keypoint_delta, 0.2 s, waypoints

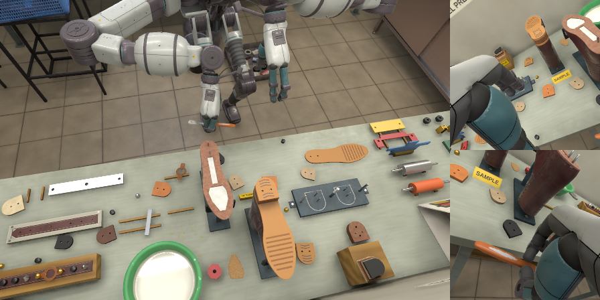R -21 852 614, -2 100 -6, -15 -6 -99, 0, tips 24 42 133, 27 71 135, 9 55 78. L 155 616 621, 0 100 0, -30 0 95, 119, tips 22 14 152, 30 -130 154, 6 -130 154. Base. Camera 909, 3 86 51, 100 -3 0

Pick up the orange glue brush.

R500501499499500495500501504t501503499i501496498m500500500 L499500499501501501501501501 B501470499
